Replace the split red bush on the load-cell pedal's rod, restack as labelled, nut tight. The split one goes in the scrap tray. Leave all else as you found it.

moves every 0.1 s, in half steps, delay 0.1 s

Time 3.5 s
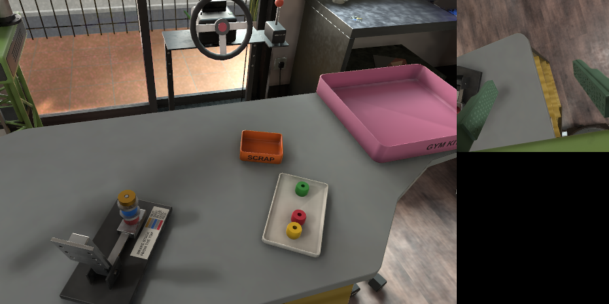C543 R368599319523587457404514477104e329444401

hold
B500499503
B500497511
B500493523
B500490534
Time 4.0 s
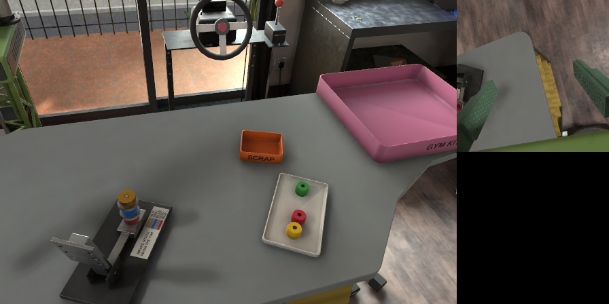C543 R371599321524587458404514475104e330444401

B500486545
B499484554
B498481562
B497479568
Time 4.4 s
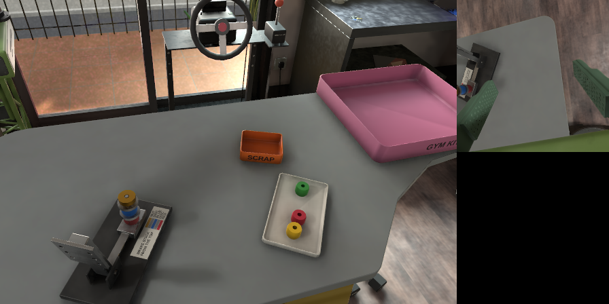C543 R389599333530587461409514462104e336444405

B496477573
B494476577
B493476579
B492477579
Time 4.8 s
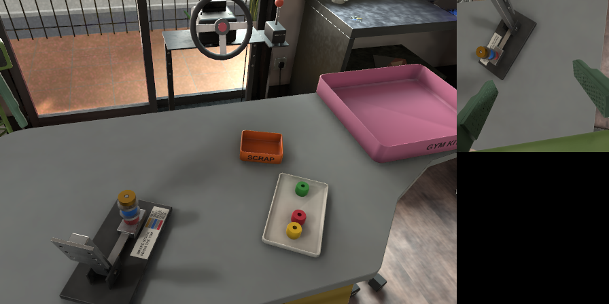C543 R411599357538587469420514442104e343444416

B490479576
B489480573
B489482568
B490484562
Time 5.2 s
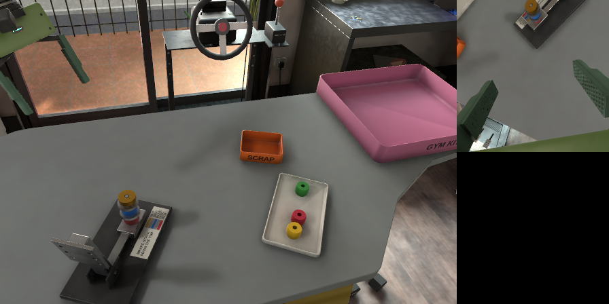C543 R427599389544587478435514425104e348444430

B491487554
B492490544
B493493534
B495495523
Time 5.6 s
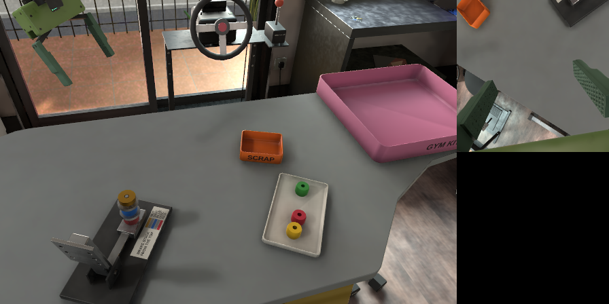C543 R433599415547587486448514416104e348444445

B498497512
hold
hold
hold
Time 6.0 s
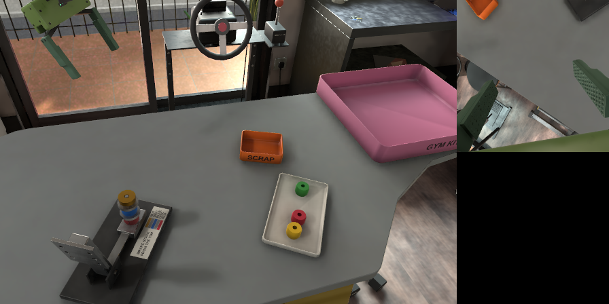C543 R434599418547587487450514415104e348444446

R501500498500500500460
R502502496502504501460
R502502490504510502460
R506504483506518501460
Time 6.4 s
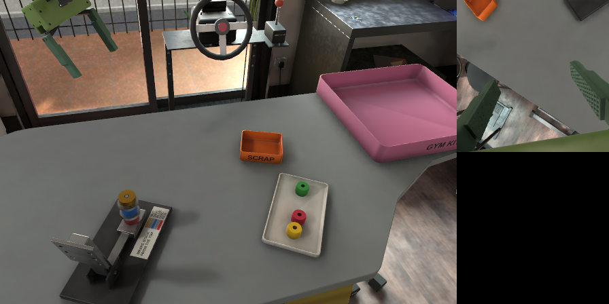C543 R434599417546588487448515416090e349444446

R509506475511526500467
R511510470513532501500
R511510466514534502500
R511510466513536501500
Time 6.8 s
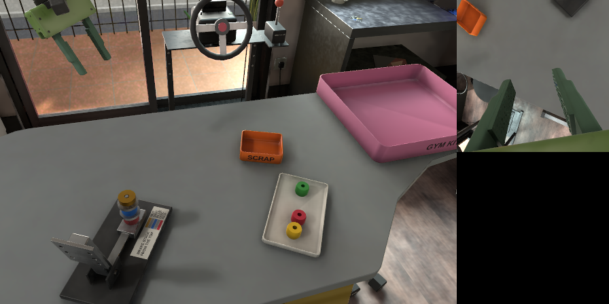C543 R436601412543589485432520430050e351446444

R512508464513536501500
R513508466513536501500
R513508466513536501500
R511510466512536503500
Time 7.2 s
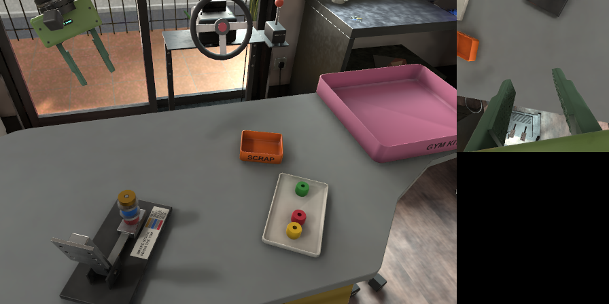C543 R439603405537591483415525453050e355449440

R511510466511536500500
R512508468511536500500
R510510467511536500500
R512510468511536500500
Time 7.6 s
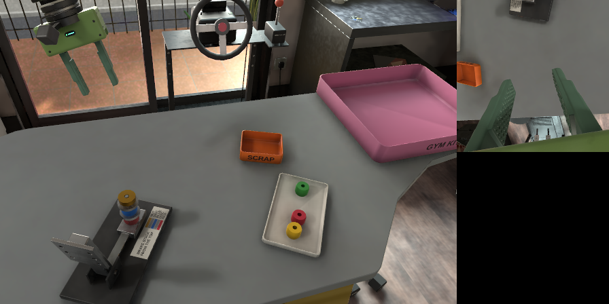C543 R441605398531593482406527480050e359452436

R512510468511536500500
R512508468511536500500
R510512467511536500500
R510512467511536500500
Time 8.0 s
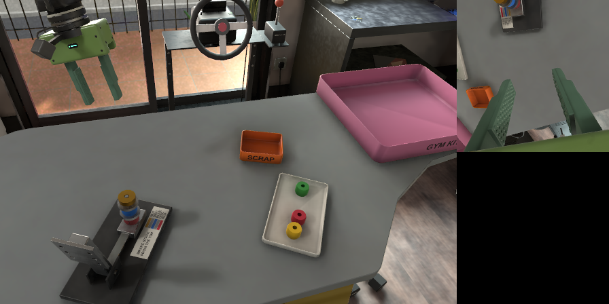C543 R444607391525595482404527509050e362455432

R512510468509536500500
R512510468509536500500
R511510470509536500500
R512510468509538500500
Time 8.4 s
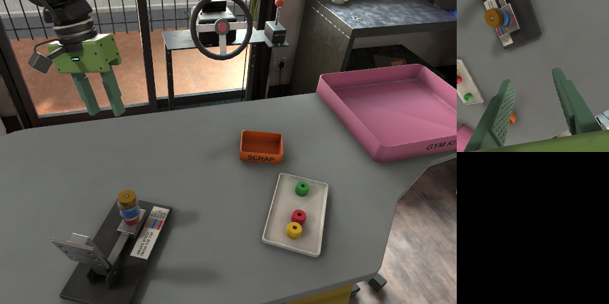C543 R447610383520597483412525540050e367460427

R512510468509538500500
R511514470511536500500
R511512470509536500500
R514510469508536501500
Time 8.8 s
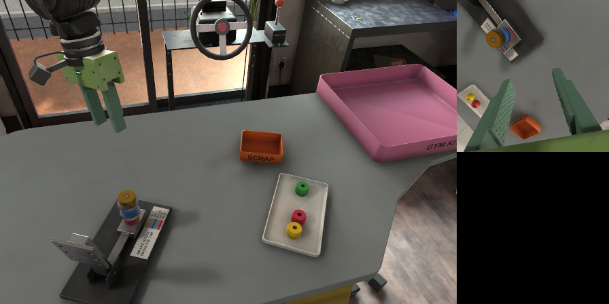C543 R449612377516598485424522562050e370464423

R511512470508536501500
R511514470509538500500
R511512470509538500500
R513514471508536501500
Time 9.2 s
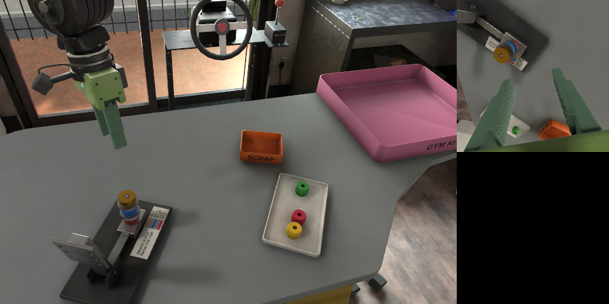C543 R452614371511599488445516582050e373469418

R513514471508536501500
R511512470506538501500
R512514468506538501500
R511514470508536501500
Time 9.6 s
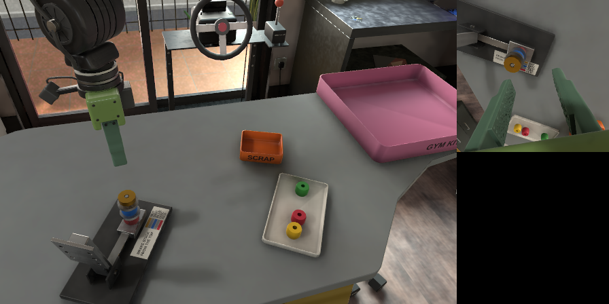C543 R455617364507599491470511595050e377474413

R513516471508536501500
R512518473508536501500
R511518474507536503500
R509520475507534503500
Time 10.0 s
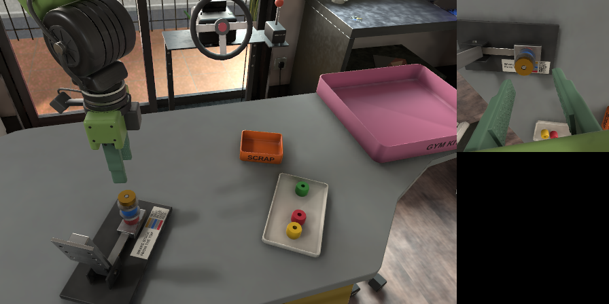C543 R458621358503600496497505600050e381481407

R506520481507530503500
R503518488505522502500
R504512495504514502500
hold
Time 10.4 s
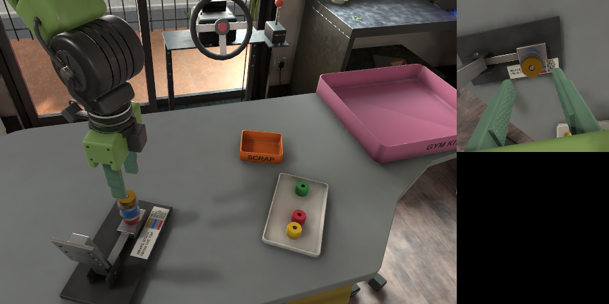C543 R459625354500600500517500599050e384487402

R500502500
hold
hold
hold
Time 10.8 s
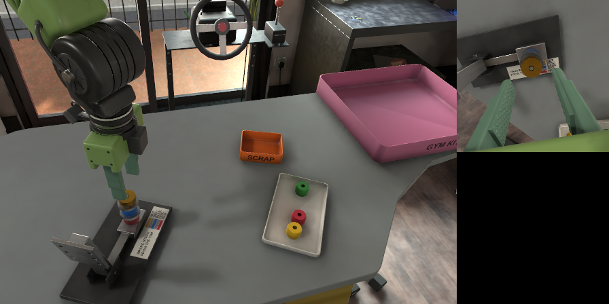C543 R459625354500600500518500598050e384488402

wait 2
R497506501500504500500
R496512500500510500500
R496520500500520500500
R496524500500526500500
R497524501500526500500
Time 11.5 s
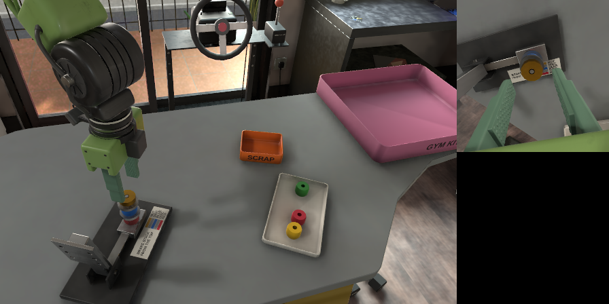C543 R458628354500600500526500597050e385488401

R498520499500524500500
R498516499500518500500
R500516500500516500500
R500518500500520500500
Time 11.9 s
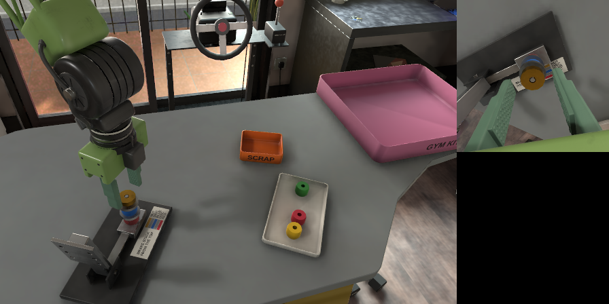C543 R458632354500600500542500591050e386491400

R500520500500524500500
R500516500500520500500
R500510500500514500500
hold
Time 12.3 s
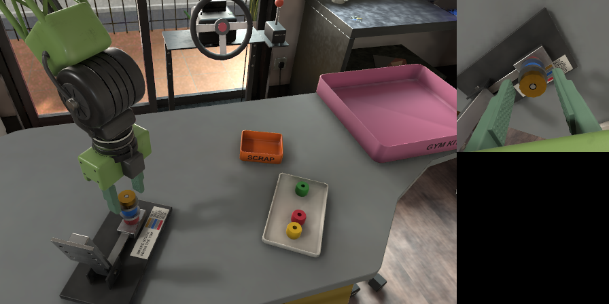C543 R458636354500600500556500583050e387493399

R500502500
hold
hold
R500500500500500500460
R500500500500500500460
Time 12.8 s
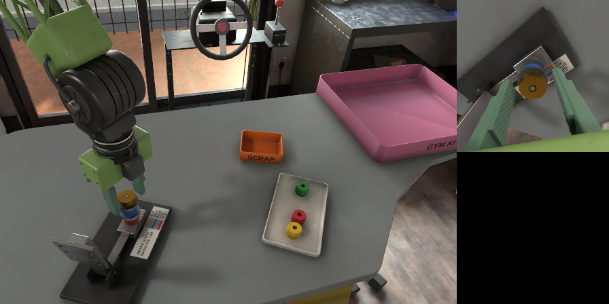C543 R458637354500600500558500581050e388493399

R500500500500500500460
R500500500500500500460
hold
hold
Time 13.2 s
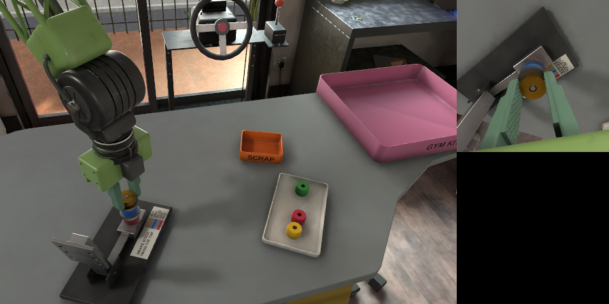C543 R458637354500600500558500581029e388493399

hold
R500502500
R500504500500494500500
R500504500500468500500
R500504500500438500500
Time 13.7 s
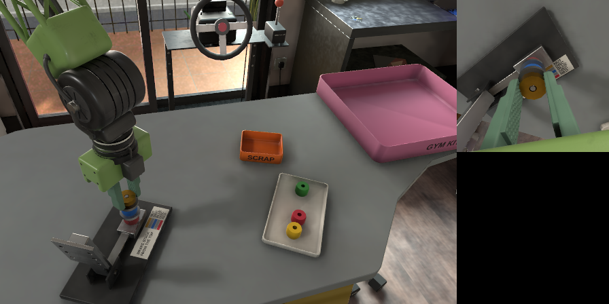C543 R458637354500600500554500584029e388493399

R500502500500422500500
R500502500500418500500
R500502500500418500500
R500502500500420500500
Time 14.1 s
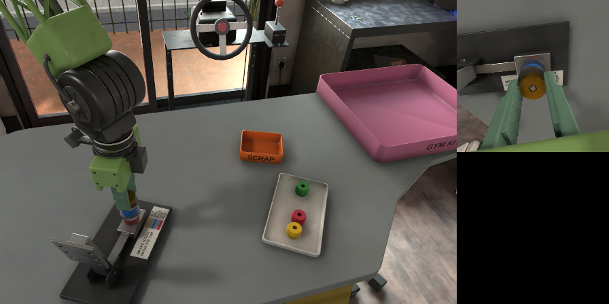C543 R458637354500600500501500600029e388493399

R500502500500420500500
R500502500500420500500
R502500501500420500500
R502500501500420500500
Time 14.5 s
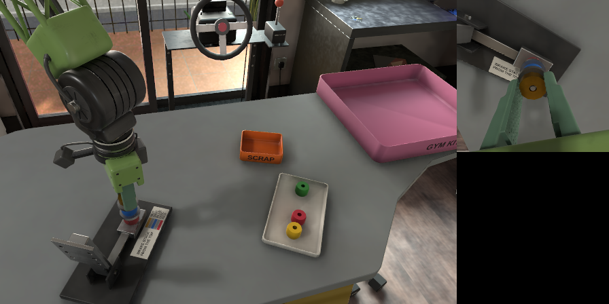C543 R458637354500600500444500583029e388493399

R502500501500420500500
R500500500500420500500
R500500500500420500500
R500498500500420500500
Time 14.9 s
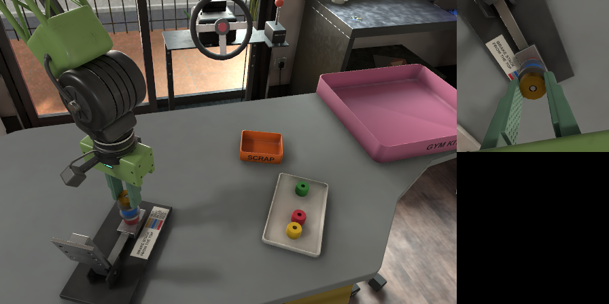C543 R458637354500600500407500537029e388493399

R502498501500420500500
R502498501500420500500
R502498501500420500500
R500498500500422500500
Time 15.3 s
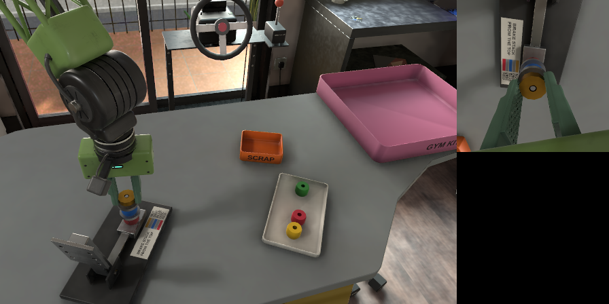C543 R458637354500600500403500477029e388493399

R500498500501422498500
R500496500500426500500
R500496500500454500500
R502496501501484498500
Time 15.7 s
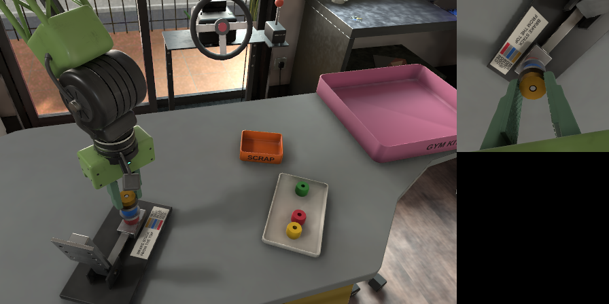C543 R458637354500600500429500430029e388493399

hold
hold
R500496500500502500510
R500496500500508500508
R500498500501536498500
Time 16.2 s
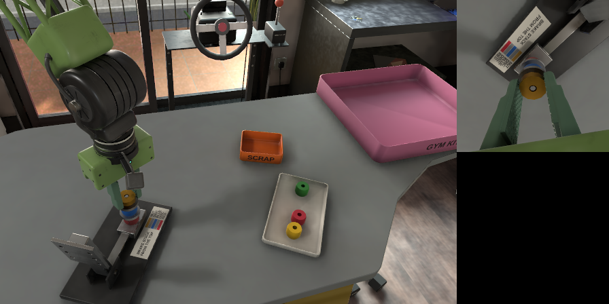C543 R458637354500600500430499428029e388493399

R500502500501566498500
R500502500500580500500
R499500502500582500500
R500500500500582500500
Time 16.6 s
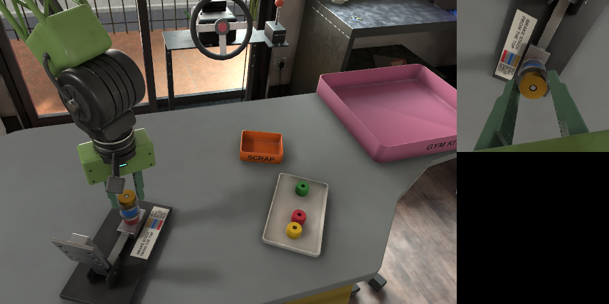C543 R458636354500600500407500462037e387493399

R500500500502582501500
R500502500502582501500
R500502500500582500500
R500500500500582500500
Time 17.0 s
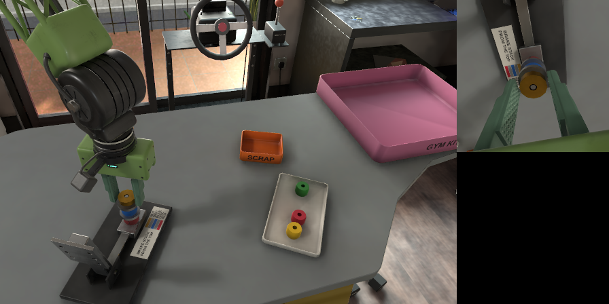C543 R458636354500600500403500523037e387493399

R500498500500582500500
R500500500500582500500
R500500500500582500500
R500500500500582500500
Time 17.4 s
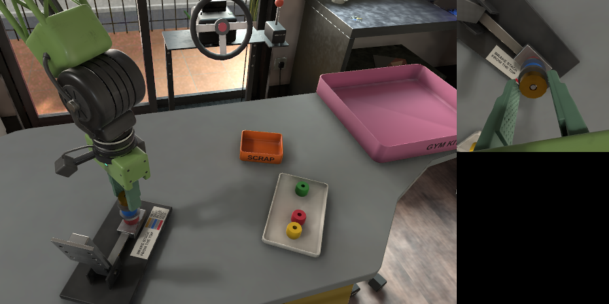C543 R458636354500600500434500575037e387493399

R500500500500582500500
R500500500500582500500
R500500500500582500500
R500500500500582500500
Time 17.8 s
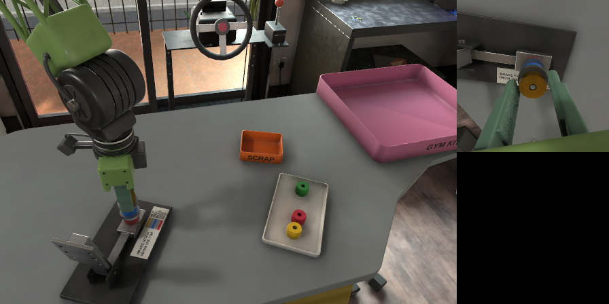C543 R458636354500600500490500599037e387493399

R500500500500582500500
R500502500500582500500
R500502500502582501500
R500500500502582501500
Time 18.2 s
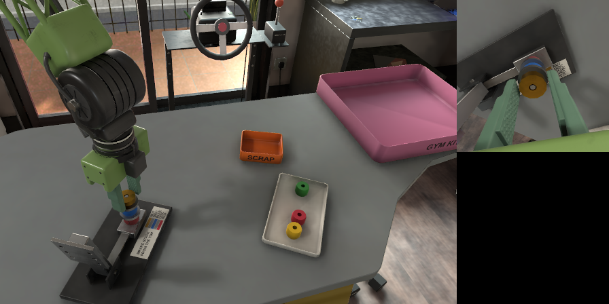C543 R458637354500600500550500587037e387493399

R500500500500582500500
R500500500500582500500
R500500500500582500500
R500500500500582500500
